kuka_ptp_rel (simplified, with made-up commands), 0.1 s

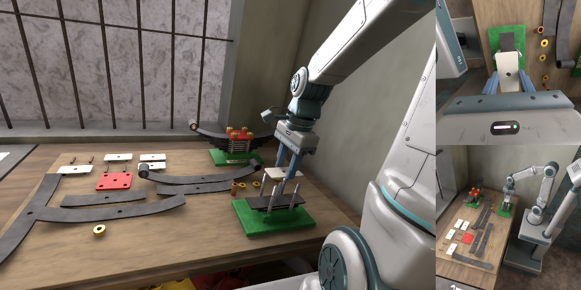R joints 23 -1 10 132 1 49 -105, 374 -70 179, 0 1 -100, 100 2 0, 44. Torso joints 495. Base. Camera -32 256 462, 86 -27 -44, -25 -96 11

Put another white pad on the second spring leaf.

PTP_REL {A1 0.02, A2 0.33, A3 -0.04, A4 0.22, A5 -0.06, A6 -0.54, A7 -0.02}
GRIP(39.9)
